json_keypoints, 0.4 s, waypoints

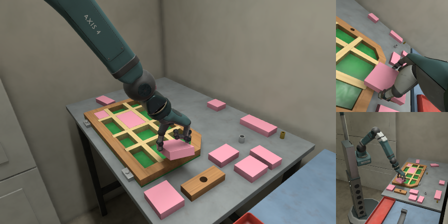R 334 -477 108, -2 10 -99, 44 -89 -10, 50, tips 16 2 125, 15 90 125, 6 44 67. Base. Camera -225 -505 524, 88 7 -48, 5 -100 -5
{"arm": {"points": [337.2, -489.3, 227.0, 319.1, -446.2, 111.2, 349.7, -508.3, 104.2], "thumb": [15.8, 2.1, 124.6], "index": [15.1, 89.8, 125.3], "middle": [6.4, 43.7, 66.7]}, "base": [0.0, 0.0, 0.000]}

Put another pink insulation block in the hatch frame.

{"arm": {"points": [437.0, -437.7, 215.3, 415.3, -404.6, 98.7, 448.3, -448.1, 93.1], "thumb": [16.2, 7.9, 125.1], "index": [15.8, 84.6, 126.2], "middle": [6.3, 43.7, 66.6]}, "base": [0.0, 0.0, -0.001]}
